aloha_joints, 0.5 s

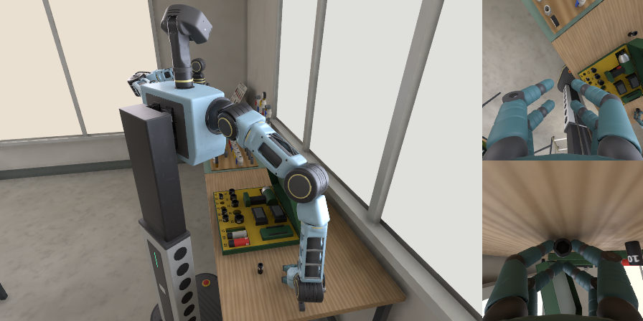R joints 8 72 -111 64 54 66 -91, 146 -446 28, 57 54 -62, -69 72 0, 20, tips 18 -18 130, 19 18 131, -19 7 127, -19 -7 127. L joints 84 85 -64 133 104 -105 160, 331 300 437, 0 0 -100, 34 -94 0, 24, tips 19 20 131, 19 -20 131, -19 -20 131, -19 20 131. Torso joints 856. Base. Camera -451 -784 812, 63 64 -45, 71 -70 -1
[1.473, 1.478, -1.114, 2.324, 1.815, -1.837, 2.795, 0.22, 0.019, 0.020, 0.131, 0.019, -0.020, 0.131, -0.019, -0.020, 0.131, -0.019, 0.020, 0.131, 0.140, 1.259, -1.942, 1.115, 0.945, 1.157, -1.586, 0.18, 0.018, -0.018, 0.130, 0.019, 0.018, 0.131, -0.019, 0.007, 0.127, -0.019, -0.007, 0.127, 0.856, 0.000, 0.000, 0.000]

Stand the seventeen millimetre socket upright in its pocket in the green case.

[1.473, 1.479, -1.114, 2.324, 1.815, -1.836, 2.795, 0.22, 0.019, 0.020, 0.131, 0.019, -0.021, 0.131, -0.019, -0.021, 0.131, -0.019, 0.021, 0.130, 0.163, 1.363, -1.937, 1.248, 0.914, 1.126, -1.608, 0.04, 0.018, -0.010, 0.128, 0.019, 0.006, 0.126, -0.019, 0.007, 0.127, -0.019, -0.006, 0.127, 0.856, 0.000, 0.000, 0.000]
